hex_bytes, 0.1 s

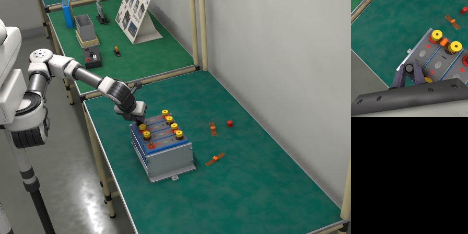R -231 1009 1470, 16 85 50, 95 0 -32, 21. Base. Camera 1160, -5 57 82, 100 8 0

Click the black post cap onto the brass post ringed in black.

7F780081C800800800FFF800800800
